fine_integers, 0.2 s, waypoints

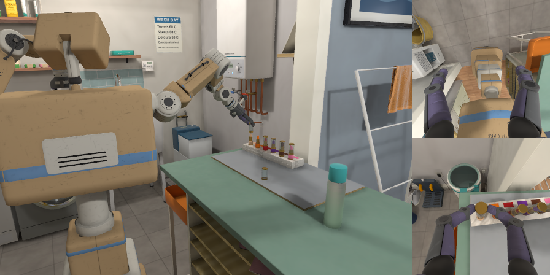R 314 -784 155, 5 -70 -71, -100 -7 0, 18, tips 0 -18 146, 0 17 146. L 404 70 285, 0 0 -100, 0 -100 0, 126, tips 0 75 146, 0 -74 147. Base. Camera -961 -63 501, 90 -34 -27, -36 -93 -2
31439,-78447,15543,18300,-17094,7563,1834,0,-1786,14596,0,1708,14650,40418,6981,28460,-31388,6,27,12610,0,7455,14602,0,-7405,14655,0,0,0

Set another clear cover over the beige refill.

31439,-78447,12543,18298,-17091,7556,379,0,-984,14325,0,439,14244,40392,6997,28430,-31400,3,11,12610,0,7456,14602,0,-7405,14655,13,3,11
